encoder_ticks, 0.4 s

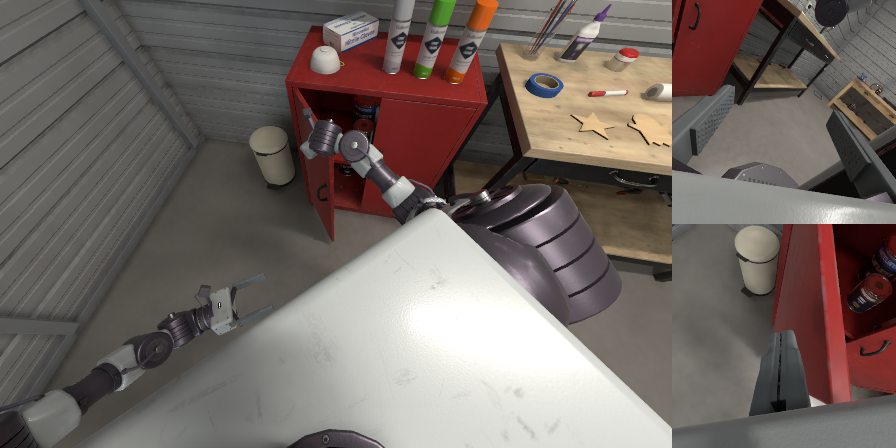R joints 23 27 -13 98 -27 -72 -146, 649 -316 846, 69 -20 -70, 3 -95 30, 0. L joints 41 44 -103 82 0 54 -128, 323 61 752, -15 -99 -7, -92 12 37, 104. Torso joints 715. Camera 107 -36 1407, 38 -26 -89, -57 -82 0
2307,2350,1903,3162,1743,1229,385,0,2512,2554,871,2982,2047,2666,593,104,715

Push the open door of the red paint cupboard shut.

2272,2376,1938,3151,1758,1270,386,0,2512,2553,871,2981,2047,2666,593,104,715
